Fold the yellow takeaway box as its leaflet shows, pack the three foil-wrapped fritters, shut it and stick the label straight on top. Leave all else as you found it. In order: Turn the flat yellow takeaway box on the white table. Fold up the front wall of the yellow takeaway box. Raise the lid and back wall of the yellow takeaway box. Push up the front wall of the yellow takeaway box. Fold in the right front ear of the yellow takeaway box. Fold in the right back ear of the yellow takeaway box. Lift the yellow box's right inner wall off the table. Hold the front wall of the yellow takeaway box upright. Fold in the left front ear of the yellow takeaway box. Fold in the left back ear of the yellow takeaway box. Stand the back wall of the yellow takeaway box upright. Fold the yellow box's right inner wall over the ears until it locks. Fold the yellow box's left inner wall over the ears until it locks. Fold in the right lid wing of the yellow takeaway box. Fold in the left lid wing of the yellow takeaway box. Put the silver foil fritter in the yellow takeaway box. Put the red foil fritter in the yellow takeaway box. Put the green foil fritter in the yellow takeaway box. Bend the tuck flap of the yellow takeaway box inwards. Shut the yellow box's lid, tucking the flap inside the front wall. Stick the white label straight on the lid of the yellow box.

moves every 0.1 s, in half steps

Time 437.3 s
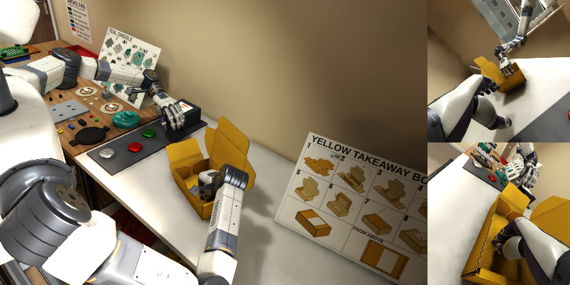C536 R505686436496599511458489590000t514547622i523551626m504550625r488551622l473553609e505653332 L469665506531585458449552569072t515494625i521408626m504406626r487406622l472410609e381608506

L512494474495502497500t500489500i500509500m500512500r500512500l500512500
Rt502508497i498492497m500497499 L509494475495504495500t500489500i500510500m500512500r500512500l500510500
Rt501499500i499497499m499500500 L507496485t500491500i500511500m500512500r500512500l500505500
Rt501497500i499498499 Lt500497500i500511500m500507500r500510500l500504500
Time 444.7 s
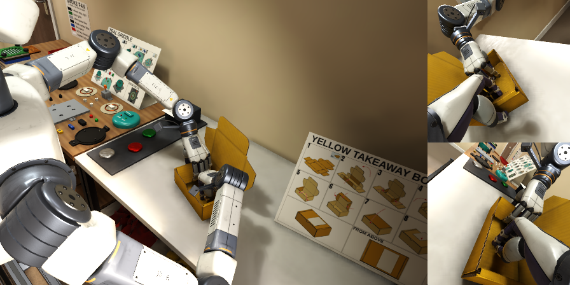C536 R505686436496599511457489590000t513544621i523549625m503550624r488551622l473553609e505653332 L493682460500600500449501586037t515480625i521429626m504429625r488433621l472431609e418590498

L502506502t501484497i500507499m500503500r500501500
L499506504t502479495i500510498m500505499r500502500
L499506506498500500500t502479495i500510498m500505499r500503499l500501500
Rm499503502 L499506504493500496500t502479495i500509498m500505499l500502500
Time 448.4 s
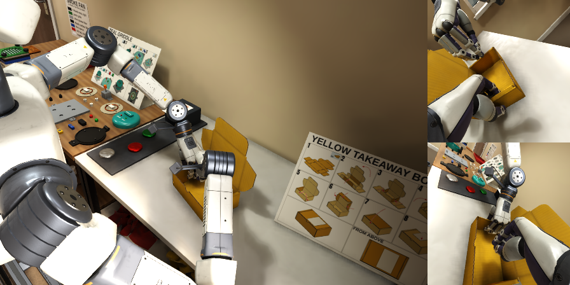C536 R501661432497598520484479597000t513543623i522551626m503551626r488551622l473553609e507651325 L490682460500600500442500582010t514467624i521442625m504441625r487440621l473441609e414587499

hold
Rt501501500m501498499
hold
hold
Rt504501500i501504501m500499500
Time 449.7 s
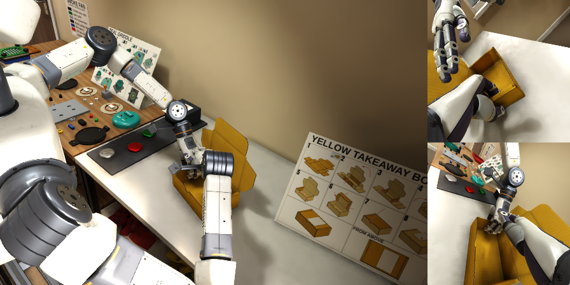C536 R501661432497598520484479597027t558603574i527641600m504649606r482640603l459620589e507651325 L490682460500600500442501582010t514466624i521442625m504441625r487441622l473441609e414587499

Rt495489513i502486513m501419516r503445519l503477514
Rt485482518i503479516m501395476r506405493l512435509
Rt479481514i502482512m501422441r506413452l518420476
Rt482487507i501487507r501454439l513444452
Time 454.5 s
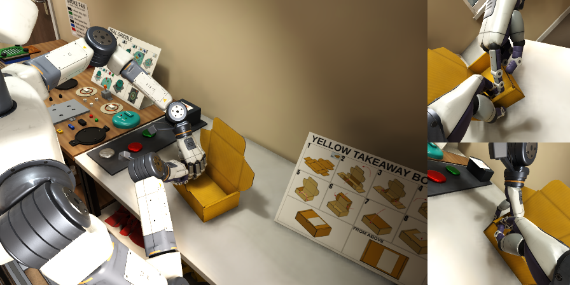C536 R478676437506599514551485585000t533578594i528615620m505540564r490537559l478538554e486668339 L490683459500600500442500582013t513470624i521442624m504441625r487442622l473439609e415588499

Ri499471507 Lt501508500i500489501m500490501r500488500l499489500
Ri499471507 L504498503t502507500i500491501m500491501l500491500
Ri499471507 L502474502t503505500i500493501r500493500l500494500
R498530498i499470507 L502444502t501501500
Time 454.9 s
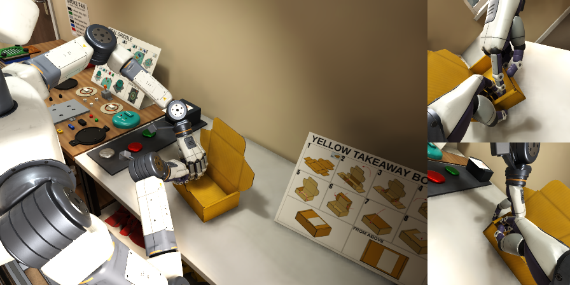C536 R478676437506599514551485584000t533578594i529614620m505540564r490537559l478538554e486668339 L490679458500600500442500582030t515477624i521432625m504431626r487431622l473429609e415586499

R498506500 L503428505l500499500
R496478499i498469506 L501428504
R508450493491490502500i499493501 L502454502t500499500
R524440472500482500500i500514497 L500480500
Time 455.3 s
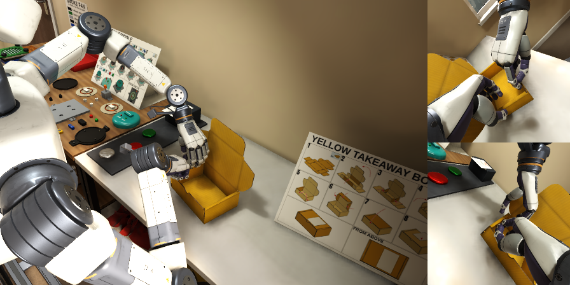C536 R479670436504600509548490587000t533577595i528589626m505540564r490537559l478538554e487667343 L490667459500600500442500582030t515476624i521431625m504431626r487431622l473428609e411577499

R544456446507472497500i501521496
R560474429509466496500
R565484422513462495500i501510497
R563486425513464495500
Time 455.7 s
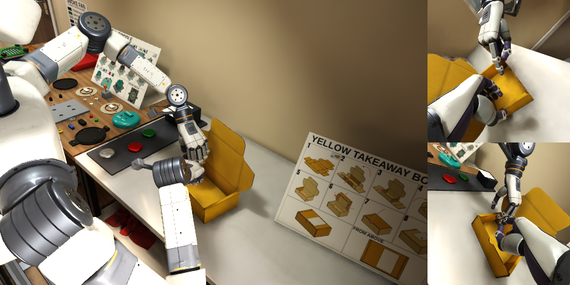C536 R491664422505598517526482595000t533578594i529609622m505540564r490537559l478538554e497661323 L490667459500600500442500582030t515476624i521431625m504431626r487431622l473428609e412577499

R542490447509474498500
hold
R500500498502498500500
hold
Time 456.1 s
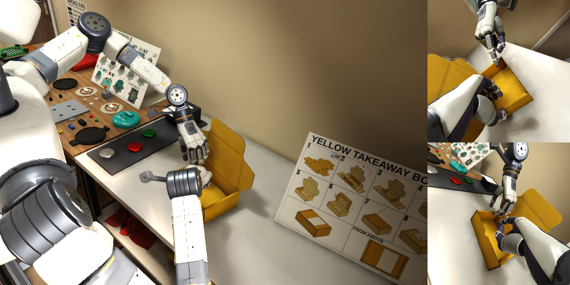C536 R494663418504598521518479596000t533578594i529610621m505540564r490537559l478538554e500655310 L490667459500600500442500582030t515476624i521431625m504431626r487431622l473428609e412577499

hold
hold
hold
L500500500
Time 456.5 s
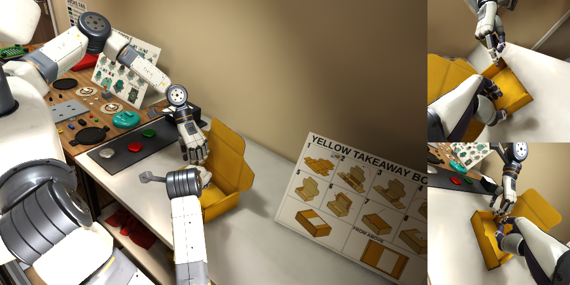C536 R494663418504598521518479596000t533578594i529610621m505540564r490537559l478538554e500655310 L490667459500600500442500582030t515476624i521431625m504431626r487431622l473428609e412577499

R500502500 L498498500
L498498498
hold
hold
hold
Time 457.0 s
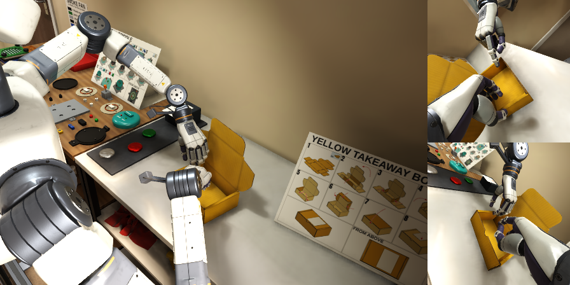C536 R494663418504598521518479596000t533578594i529610621m505540564r490537559l478538554e500655310 L490667458500600500442500582030t515476624i521431625m504431626r487431622l473428609e411577499

Le497510504
Le490528510
Le480546516
Le478550516
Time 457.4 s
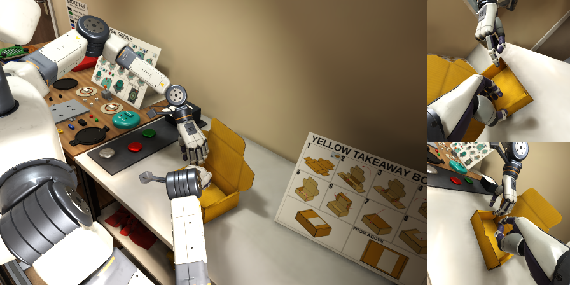C536 R494663418504598521518479596000t533578594i529610621m505540564r490537559l478538554e500655310 L490667458500600500442500582030t515476624i521431625m504431626r487431622l473428609e409581501

Le479554514
Re506494499 Le479560512
Re506492499 Le480562510
Le480562506
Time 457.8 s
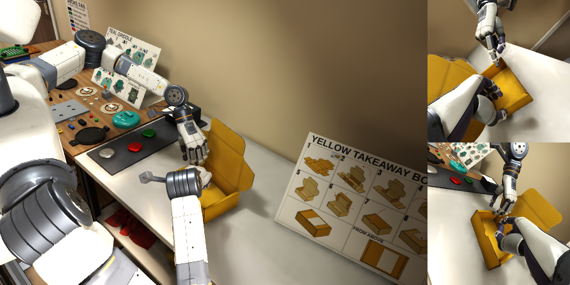C536 R494663418504598520518479596000t533578594i529610621m505540564r490537559l478538554e500655310 L490667458500600500442500582030t515476624i521431625m504431626r487431622l473428609e405593503

Le483566503
Le486568499
Le489564496
R500502500 Le487566493
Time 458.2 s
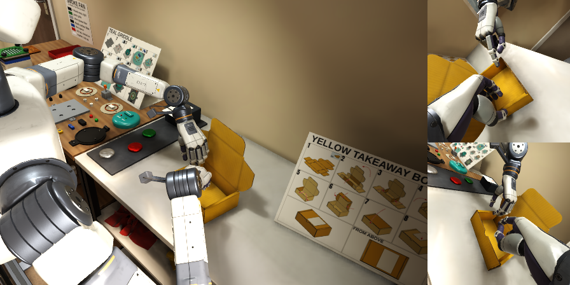C536 R494663418504598521518479596000t533578594i529610621m505540564r490537559l478538554e500655310 L490667458500600500442500582030t515476624i521431625m504431626r487431622l473428609e402606503

Le490564490
Le493566486
Le495566483
Le499568477
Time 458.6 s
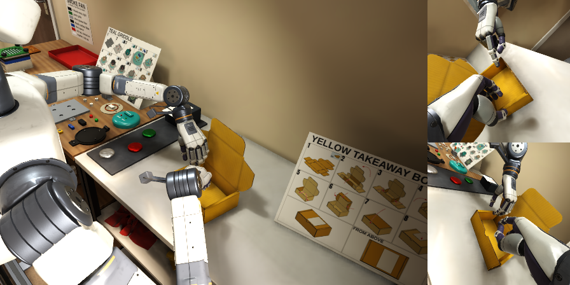C536 R494663418504598521518479596000t533578594i529610621m505540564r490537559l478538554e500655310 L490667458500600500442500582030t515476624i521431625m504431626r487431622l473428609e400620501

Le501568474
Le502568470
Le505568464
Le509568459
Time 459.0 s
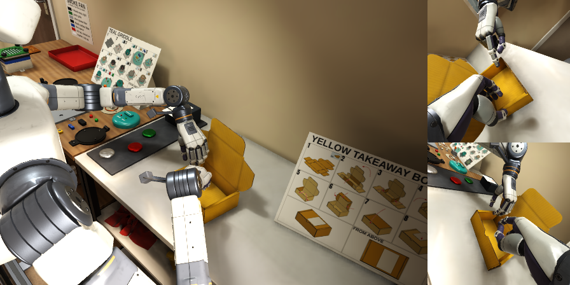C536 R494663418504598521518479596000t533578594i529610621m505540564r490537559l478538554e500654310 L490667458500600500442500582030t515476624i521431625m504431626r487431622l473428609e400634495

Le513566456
Le516564452
Le519560447
Le522558441
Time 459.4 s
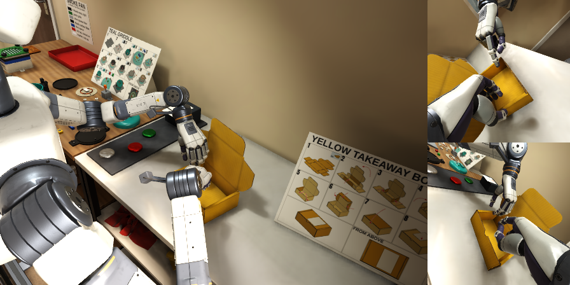C536 R494663418504598521518479596000t533578594i529610621m505540564r490537559l478538554e500655310 L490667458500600500442500582030t515476624i521431625m504431626r487431622l473428609e403647485

R505500495500496500500 L503500496500496500500t500507500i500493500m500493500r500493500l500493500e524552442
R523502476506484501500 L507496487500482500500t500515500i500485500m500485500r501488500l500487500e515538456
R544504456514472501500 L513490476502468500500i500486500r501488500e506522473
R553504442518466502500 L517486469502462500500r500491500
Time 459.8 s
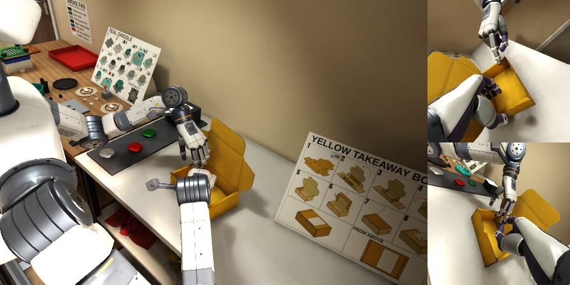C536 R498664414501597525508475597000t533578594i529610621m505540564r490537559l478538554e502649300 L491666456500600500433500574054t515487624i521419626m504418626r488420622l473417609e406655476

R555502440520466502500 L517486467500462500500l500497500
R559502445520466502500 L516488471500460500500l500497500
R565506452520468502500 L518488471500460500500
R580508461520470502500e492488480 L518488471500460500500
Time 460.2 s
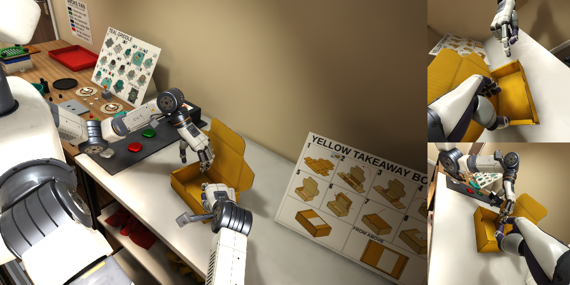C536 R510664403493593537486463592000t533578594i529610621m505540564r490537559l478538554e502634283 L495663450500600500415500553060t515491624i521416626m504416626r487416622l473413609e407658472

R591510474522474504500 L519488469500460500500e519516467
R597514485523476507500 L517490469500460500500e530536426
R600516492523480507500 L517496469500462500500e538550385
R601516495523482507500 L514516472500466500500e528548377
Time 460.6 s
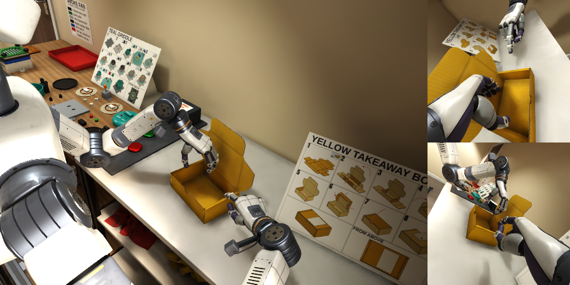C536 R529666399483585549473448581000t533578594i529610621m505540564r490537559l478538554e502641290 L498661444500600499404501527060t515491624i521416625m504416626r487416622l473413609e412664458

R593514495519484506500 L510536480502472500500e506538401
R558510498512490502500 L504558489502484502500
R520504500 L502570498
L498576502500500500500
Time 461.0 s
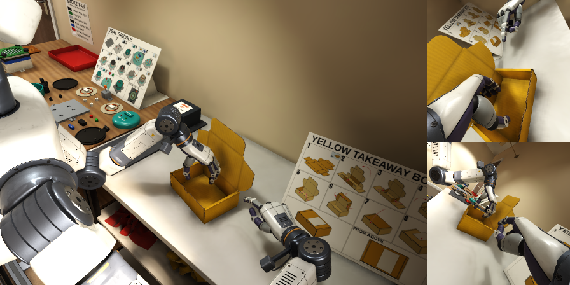C536 R542668398476580556469440573000t533578594i529610621m505540564r490537559l478538554e505645300 L500672441499600500401499514060t515491624i521416625m504416626r487416622l473413609e410670444

L498572500
L500556498
L502542500
L500534500
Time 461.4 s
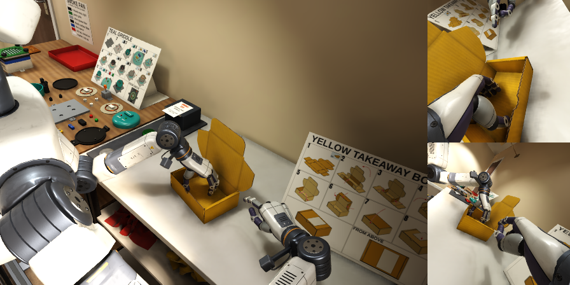C536 R542668398477580555469440574000t533578594i529610621m505540564r490537559l478538554e505645300 L500684441500600500401500514060t515491624i521416625m504416626r487416622l473413609e404673442

L498528500
L498516500
Lm500499500
hold
hold
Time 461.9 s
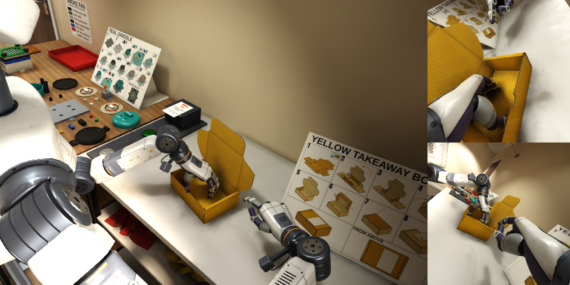C536 R541668398477580555469440574000t533578594i529610621m505540564r490537559l478538554e505645300 L500686441501600500401501514060t515491624i521416625m504416625r487416622l473413609e403674442

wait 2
R502500502
R504500503 Lt501501501
Lm500499501
hold
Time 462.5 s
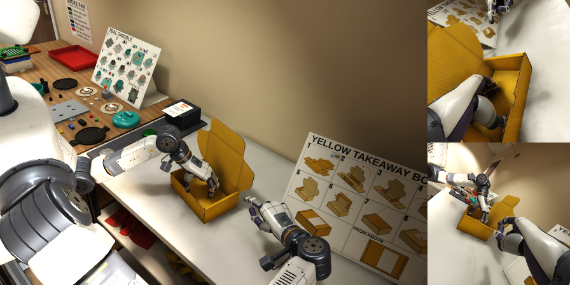C536 R542668399477580555469440574000t533578594i529610621m505540564r490537559l478538554e505645300 L500686441500600500401500514060t515490625i521416625m504416625r487416622l473413609e403674442

hold
R505502505 Li501500500
R532506521504500503500
R559512539507500504500
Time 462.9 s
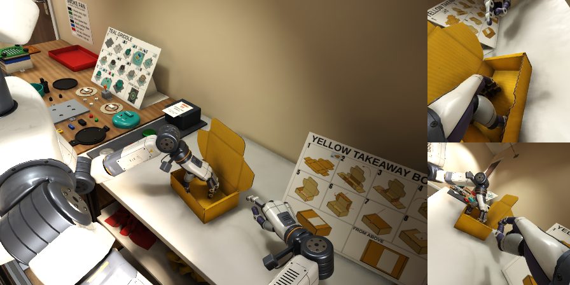C536 R545668401476579557470439573000t533578594i529610621m505540564r490537559l478538554e506645303 L500686441500600500401500514059t515490625i522416625m504416625r487416622l473413609e403674442

R556516555509500504500 L500514502i499500500m501499501
R531516559507500504500 Lt501502500i499500500
R501514562505500503500
R482512556506502501500 Lm500497501
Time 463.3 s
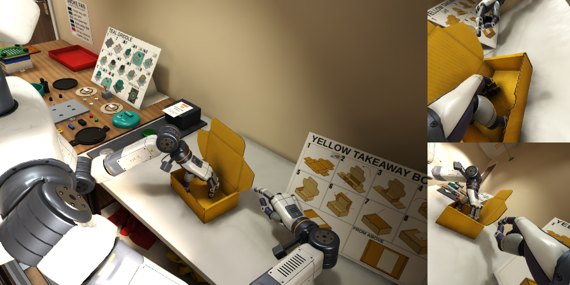C536 R550671413474575561471434569000t533578594i529610621m505540564r490537559l478538554e510647318 L500686441500600500401500514060t515491625i521416625m505417625r487416622l473413609e403674442

R465508530
R455502501e481514461 Lt500501499m500497500
R451498482500500500500
R449502481
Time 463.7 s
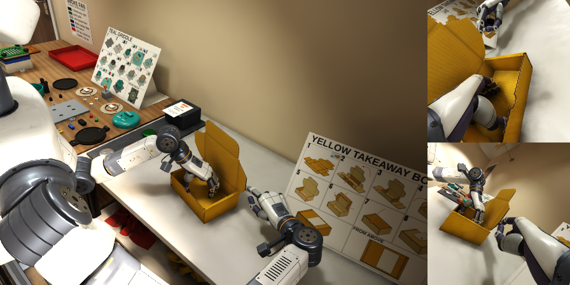C536 R541672413475575562472433569000t533578594i527609622m505540564r490537559l478538554e506650314 L500686441501600500401501514060t515492624i521416625m505416625r487416622l473413609e403674442

R446506493500506500500 Lm499497501
R446506505500514500500 Lm499497501
R448504516500526500500i503502499 Lt500500501i501500500
R452500523500534500500 Lt500499501m499496501
